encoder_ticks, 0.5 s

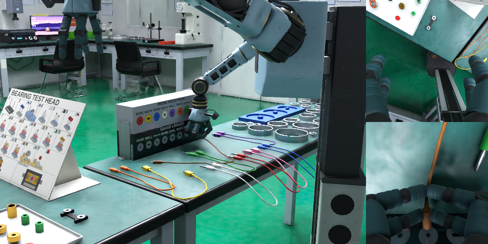R joints 39 81 -77 85 85 -51 -56, 366 -514 27, 2 0 -100, 48 87 1, 0, tips 19 -6 108, 19 6 108, -19 10 107, -19 -11 107. L joints 126 38 -111 79 -64 98 -53, 522 226 442, 0 0 -100, 0 -100 0, 112, tips 19 66 131, 19 -66 131, -19 -66 131, -19 66 131. Torso joints 777. Base. Camera 69 1251 538, 19 -95 -24, -98 -20 0
2493,2974,1174,3018,3012,1466,1409,0,19,-6,108,19,6,108,-19,10,107,-19,-11,107,3478,2486,782,2942,1323,3159,1442,112,19,66,131,19,-66,131,-19,-66,131,-19,66,131,777,0,0,2048

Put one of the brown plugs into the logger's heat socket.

2503,2958,1179,3000,3003,1447,1411,0,19,5,98,19,-11,92,-19,-5,94,-19,5,94,3477,2485,782,2940,1323,3159,1441,112,19,66,131,19,-66,131,-19,-66,131,-19,66,131,777,0,0,2048
